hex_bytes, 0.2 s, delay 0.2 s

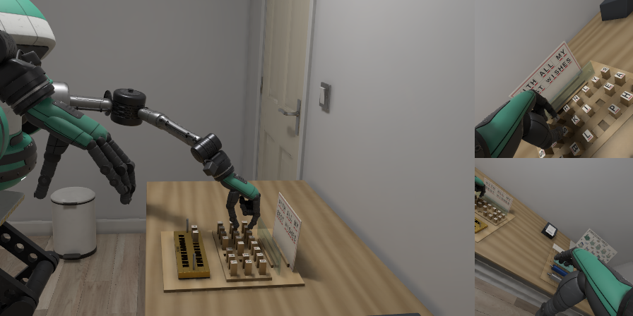R -206 240 682, 0 100 0, 99 0 11, 96, tips 15 -12 123, 21 106 124, 4 106 125, -13 107 122, -28 104 102. L 38 509 1240, 0 100 -1, -100 0 3, 10, tips 15 -29 124, 15 -65 125, 6 -43 74, -10 -40 66, -21 -39 60. Base. Camera 579, 1 26 97, 100 -4 0

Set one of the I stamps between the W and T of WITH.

8008008008008008000008008008008008008008008008008008008008008008007FC7DD80D7EA80E74DE4D800800800800800800800800800800800800800800800800800800
